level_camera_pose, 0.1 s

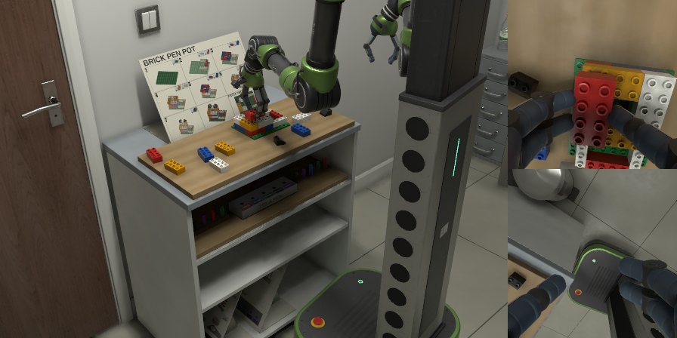R 419 726 1936, 0 100 0, 98 0 -20, 46, tips 0 -32 145, 12 31 147, -12 31 147. L -25 824 1753, 5 100 -7, -64 9 77, 25, tips 0 21 144, 12 -21 146, -12 -22 146. Base. Camera 930, -2 51 86, 100 3 0
R605681734500600500598500480046t500500500i500500500m500500500 L494706688505600493436509577025t500500500i500500500m500500500 B500500500

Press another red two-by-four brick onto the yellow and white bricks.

Ri500501500m500501500 L494710688505600493436509576010t500471485i500527488m500526489
